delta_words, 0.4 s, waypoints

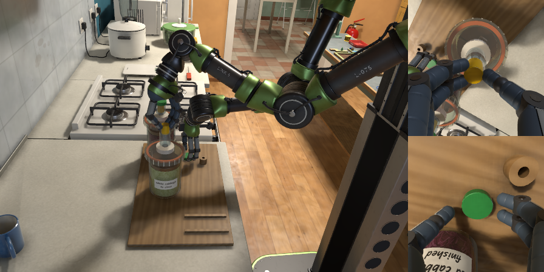R -17 737 1069, -5 100 -2, 38 0 -92, 52, tips 0 -35 145, 12 34 147, -12 34 147. L -89 508 883, 4 100 0, -80 3 -59, 15, tips 0 16 145, 12 -17 146, -12 -16 146. Base. Camera 774, 3 53 85, 100 -6 0

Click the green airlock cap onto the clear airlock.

R down 9 tipaway 0 open 1t500501501i500500500m500500500 L down 11 tipaway 0 close 15t500494498i500506498m500506498 B500500500
